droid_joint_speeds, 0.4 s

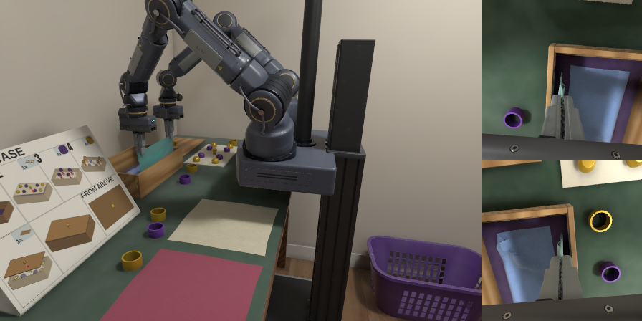R joints -6 49 11 91 -36 52 -51, 507 -100 153, 0 0 -100, -100 1 0, 2. L joints -6 47 5 92 -32 49 -57, 507 123 151, 0 0 -100, 100 0 0, 2. Torso joints 584. Base. Camera -64 1037 464, 22 -92 -32, -97 -24 2

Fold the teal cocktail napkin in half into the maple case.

[0.00, 0.02, -0.01, 0.00, -0.01, -0.02, 0.01, 1.00, 0.00, 0.01, 0.00, 0.00, -0.01, -0.02, 0.00, 1.00, 0.000, 0.000, 0.000, 0.000]
